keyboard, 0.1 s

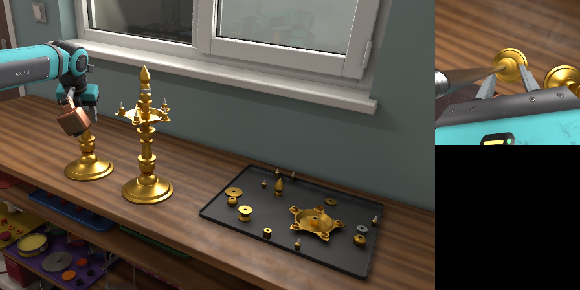R -393 427 1065, -2 91 41, 100 1 5, 50. Base. Camera 622, 2 42 91, 100 -6 0

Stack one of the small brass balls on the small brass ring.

> d7 r2 s21
